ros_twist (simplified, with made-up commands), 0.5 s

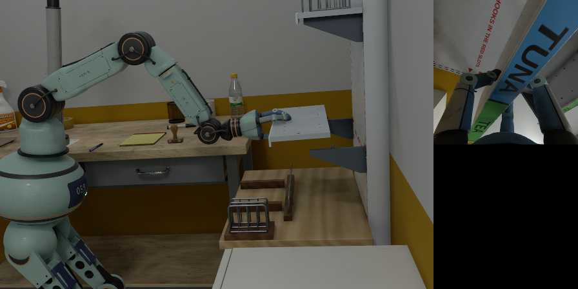R 777 1 1010, 100 -3 8, -8 -5 100, 6, tips 0 -16 145, 4 7 141, -3 8 140. Base. Camera 829 -1642 1337, -17 96 -23, 98 15 -9

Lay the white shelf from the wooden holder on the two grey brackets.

twist: {linear: {x: 0.133, y: 0.001, z: -0.009}, angular: {x: 0.00, y: 0.00, z: 0.00}}
gripper: {position: 0.019}
thumb: {thumb_x: 0.000, thumb_y: 0.000, thumb_z: 0.000}
index: {index_x: 0.000, index_y: 0.000, index_z: 0.000}
middle: {middle_x: 0.000, middle_y: 0.000, middle_z: 0.000}
cmd_vel: {linear: {x: 0.000, y: 0.000}, angular: {z: 0.000}}
